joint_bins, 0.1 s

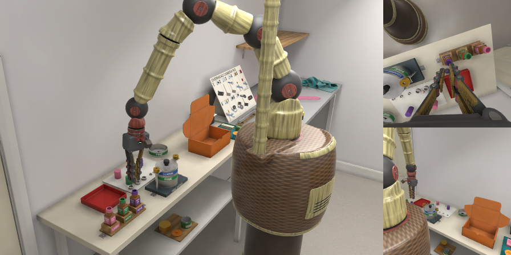R joints -55 28 30 95 8 22 46, 348 470 152, 0 9 -100, -3 100 9, 13. Torso joints 373. Base. Camera -751 1131 913, 69 -60 -40, -65 -76 1

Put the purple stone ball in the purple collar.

127 133 128 124 126 129 131 0 128 128 128 128
